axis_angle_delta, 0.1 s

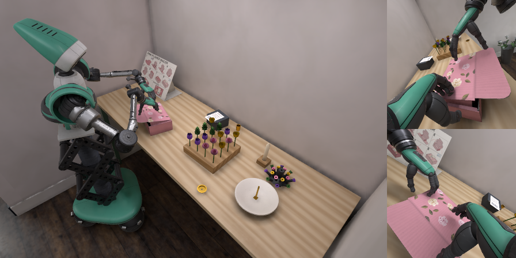R 404 -3 150, -12 15 -98, 94 34 -6, 96, tips 15 -12 123, 21 106 124, 4 106 126, -13 106 122, -28 103 103. L 436 164 109, -16 -28 -95, -57 81 -14, 50, tips 15 -14 124, 21 -79 125, 4 -78 125, -12 -80 122, -28 -82 109. Base. Camera 212 -1274 1026, 29 71 -64, 92 -38 -1

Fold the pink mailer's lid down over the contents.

right position: -0.6 1.3 -0.5; rotation: -0.42 0.19 -0.89 9.6; thumb: 0.0 0.0 0.1; index: 0.0 0.1 0.0; middle: 0.0 -0.1 0.0; ring: 0.0 0.0 0.0; little: 0.0 0.2 -0.1
left position: 0.0 0.0 -0.1; rotation: 0.17 0.99 0.01 0.2; gripper: 4.9; thumb: 0.0 0.0 0.0; index: 0.0 0.0 0.0; middle: 0.0 0.2 0.1; ring: 0.0 -0.1 0.0
base: 0.0 0.0 0.0
